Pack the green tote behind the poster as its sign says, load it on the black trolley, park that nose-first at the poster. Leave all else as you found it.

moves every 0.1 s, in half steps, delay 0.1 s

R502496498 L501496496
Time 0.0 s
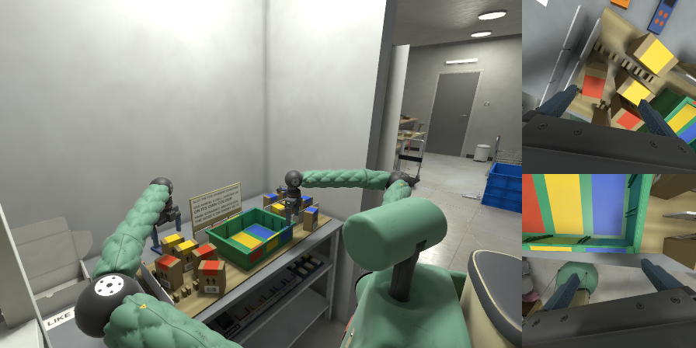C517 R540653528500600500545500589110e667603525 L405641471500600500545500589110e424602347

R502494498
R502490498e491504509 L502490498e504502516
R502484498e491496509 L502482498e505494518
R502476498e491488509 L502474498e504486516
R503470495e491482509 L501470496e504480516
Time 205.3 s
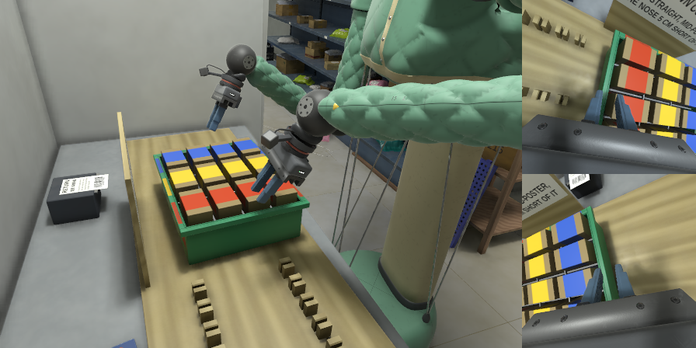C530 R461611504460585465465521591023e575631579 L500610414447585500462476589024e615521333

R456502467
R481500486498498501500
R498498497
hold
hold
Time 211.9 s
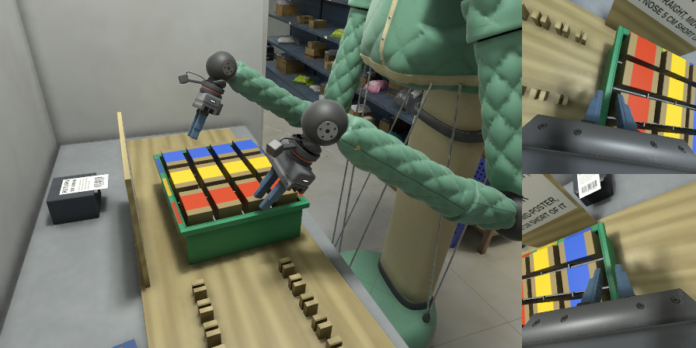C530 R451616495462584461462524589023e567629574 L501616414446584500462476589024e646620418

R503532501 L506534501
R503520501 L503520501
L501504502
R503498498 L499498506
R504498495 L498498511
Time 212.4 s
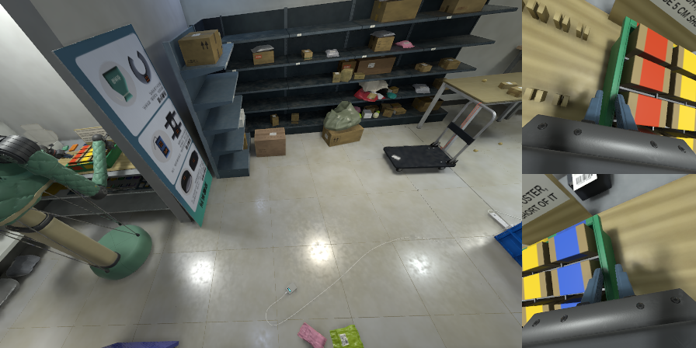C546 R111755612474584547596525509023e152764476 L018755588516584552597476510024e000755446

R493498497 L513496500
R493498497 L511496499
hold
hold
R500504497 L503506497
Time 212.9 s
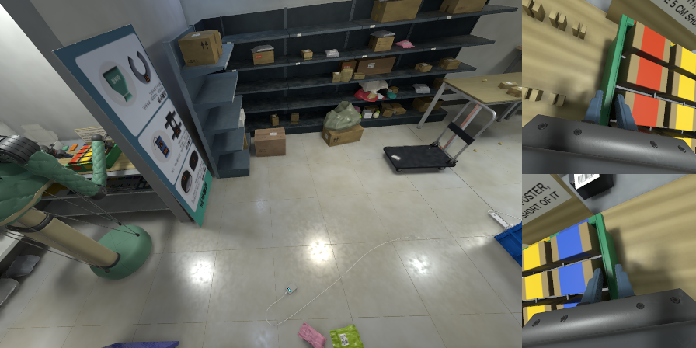C546 R109755612474584547596525509023e151764476 L020755588516584552597476510024e000755447

R500512497 L503514497
R501518498501500498500 L503518497500500503500
R501518498501500496500 L501516498501500506500
R503512497501500493500 L501510498499500507500
R503508497502500491500 L501506498500500510500
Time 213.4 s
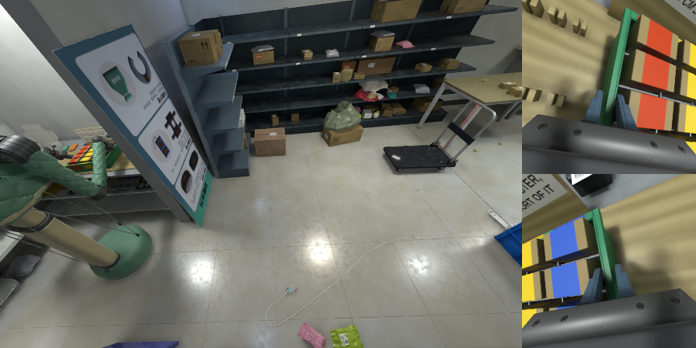C546 R109759612476584548597523510023e151764474 L020759588514584552597478510024e000755445

R501502498501500493500
R501500498
hold
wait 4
R501496496
hold
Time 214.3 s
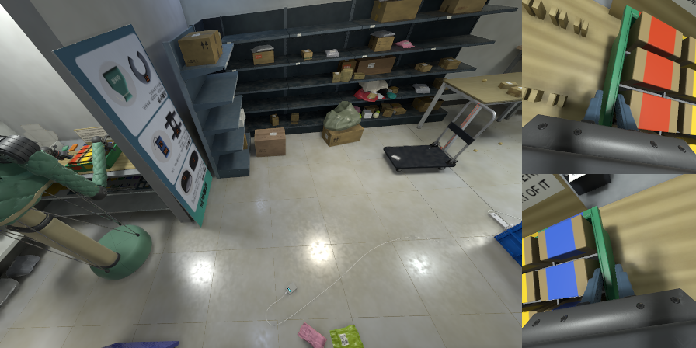C546 R109760612479585548598519510023e152764475 L020760588511585552598482510024e000755446

hold
hold
R498496499500500500477 L504498498499500502476
R497496497 L506498499
R493496497 L510496500
R489496494 L513496500
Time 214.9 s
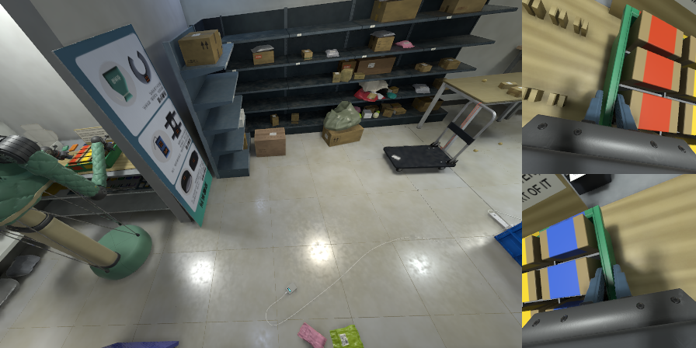C546 R108760611479585548598519510017e152764475 L021760588511585551598482509018e000755447

R484496495 L517496501
R481496492 L520496504
R478490492 L522490502
R478484492 L522484502502502494500
R478474492 L522476502
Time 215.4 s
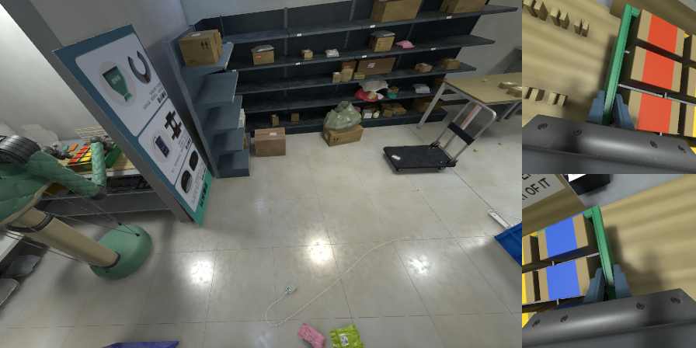C546 R108760611482586549598515509017e152764475 L021760589507586551598485511018e000756448

R479464491 L523466500
R479460491 L524462499
R480464489 L523466498
L523474498
L523480500
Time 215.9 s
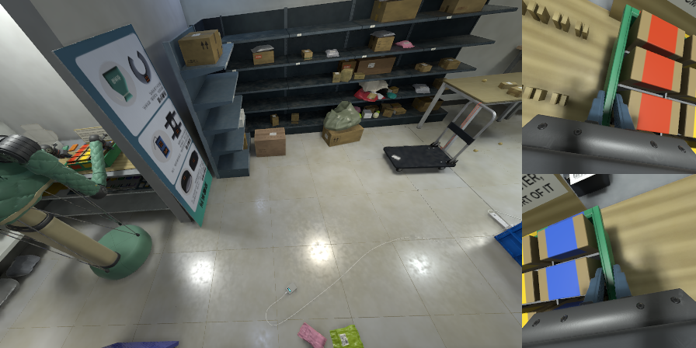C546 R108756611483586547598515508017e151764476 L021756589507586550598485511018e000755450

hold
hold
R477472494 L523474500
R476460491 L526462500
R480442489 L531444500
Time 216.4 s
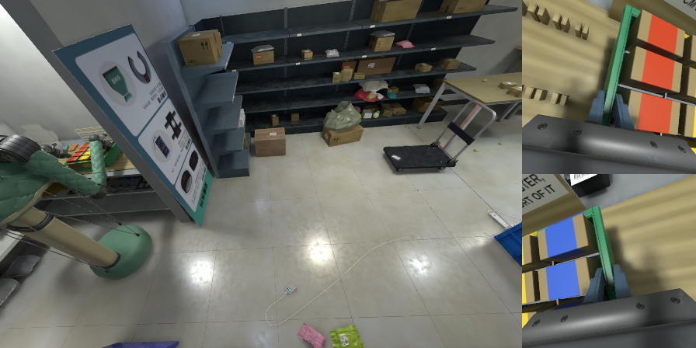C546 R108756611483586547598515508017e151764477 L021756589507586550598485511018e000755450

R488436483504498508500 L541438497
R514446467502502510500 L566448492506508492500
R542464449502506510500 L591466486505514491500
R562478437502508510500 L608480482505516491500
R566482435502508510500 L612482480505516491500
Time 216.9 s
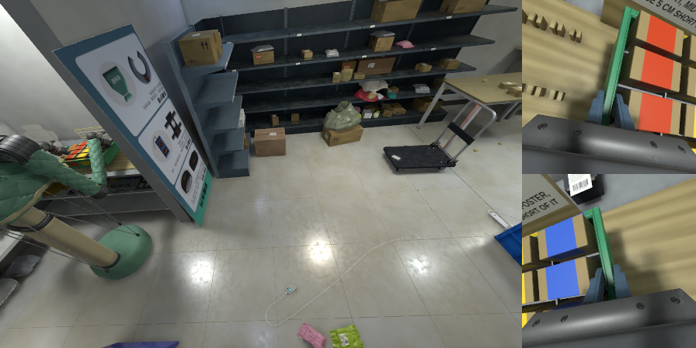C546 R116747607485586549599515504017e154764475 L028747587508586550599486508019e000756455

R565484436502508510500 L611484477505516491500
R563486438502510510500 L611486477503516490500
R563486438501510508500e513506443 L613488478503516490500
R559486440501508508500e511504445 L610486479502516491500
R553486445504506508500e512502450 L604484479503516490500
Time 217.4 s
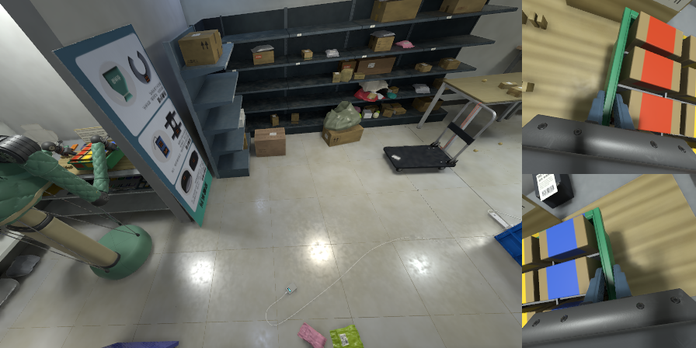C546 R139747592490586550599515493018e164766459 L050747582514586548599486497018e000759458

R542486452504506508500 L593484480503514490500
R525484463 L575486484
R505484475502500510500 L559484488502508491500
R487486487 L542486493
R477486494504498508500 L529486496
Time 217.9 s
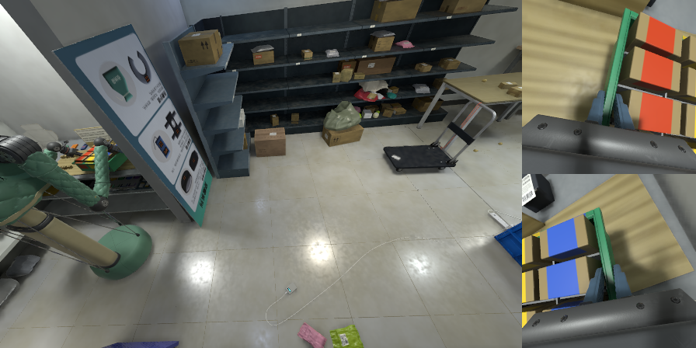C546 R155747582494586550598515487019e169766449 L065747579517587547599486490018e000762461

hold
hold
hold
hold
hold
hold
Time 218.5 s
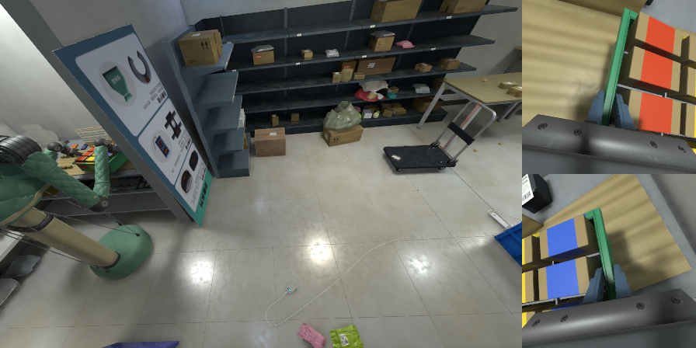C546 R155747582495586550598514486018e169766448 L066747579517587547599486490019e000762461

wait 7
B499500500
B498500499
B496500498
B495500497
B493500496
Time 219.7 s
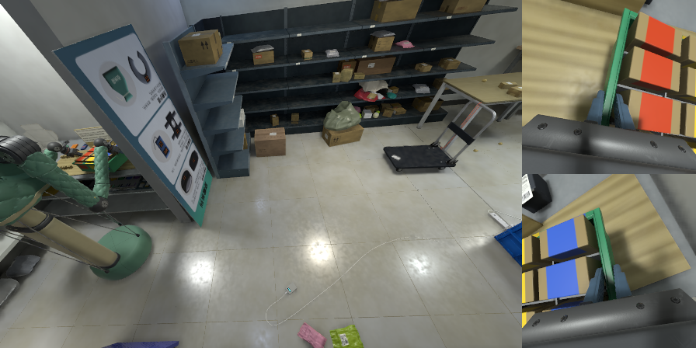C546 R156747580495586551598514485018e169766446 L066747578517587547598486489019e000762460

B492500495
B491500495
B490500495
B489500494
B489500494
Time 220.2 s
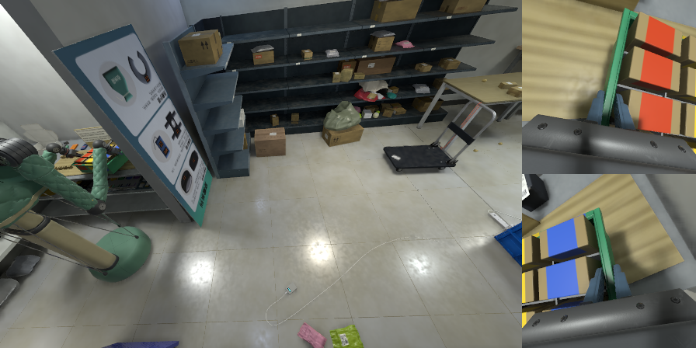C546 R157747575496586551598514484018e169766441 L068747574518587546598486488019e000762458

B489500494
B489500494
B490500495
B491500495
B492500495
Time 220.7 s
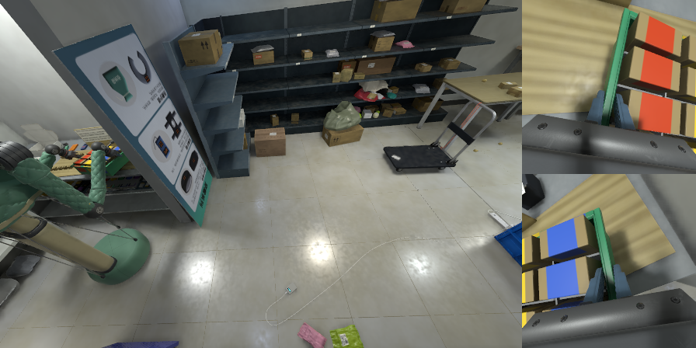C546 R159747568497586551597514482018e168766434 L070747569519587546598486486019e000762455

B493500496
B494500497
B495500498
hold
B499500499
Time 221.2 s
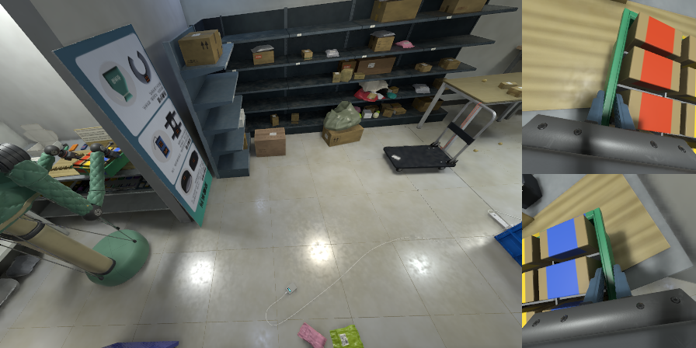C546 R161747564497586551597514481018e168766430 L071747566519587546598486484019e000762453

B499500499
B498500499
B496500498
B495500497
B493500496
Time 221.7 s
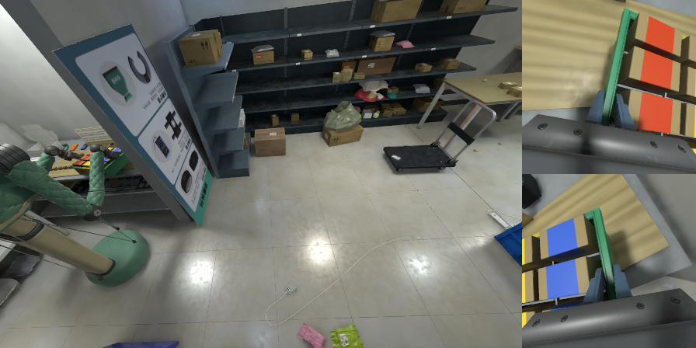C546 R161747563498586551597514480018e168766428 L072747565520587546598486484019e000762452

B492500496
B491500495
B490500495
B489500494
B489500494
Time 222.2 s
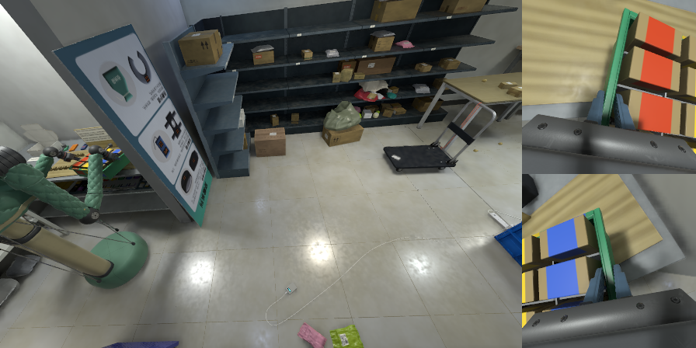C546 R163747557498586551597514479018e167766423 L073747561520587545597486482019e000762449

B489500494
B489500494
B490500494
B491500495
B492500496
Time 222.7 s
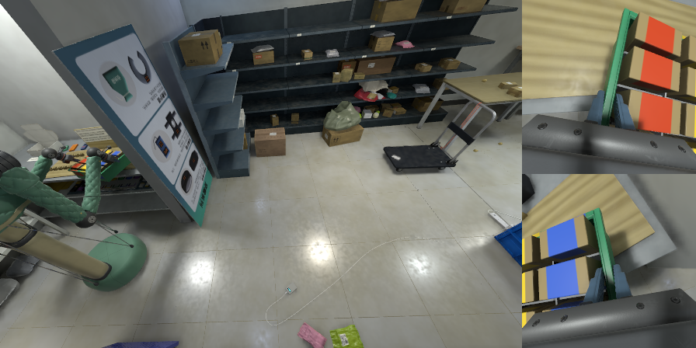C546 R164747550500586551596514477018e166766416 L075747556521587545597486480019e000762446

B492500496
B494500496
B496500497
B497500499
hold
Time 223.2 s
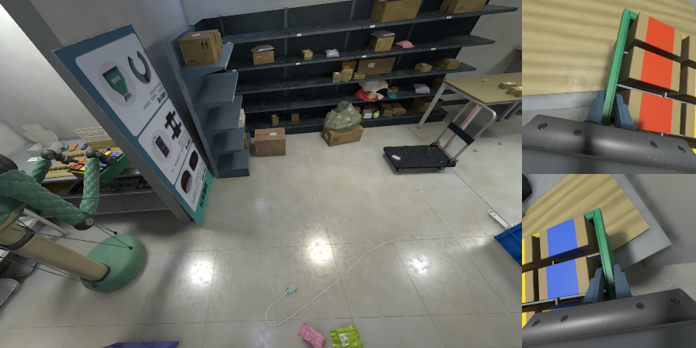C546 R166747546500586551596514475018e165766411 L076747553522587545597486479019e000762444

B499500500
B498500499
B496500498
B495500497
B494500496
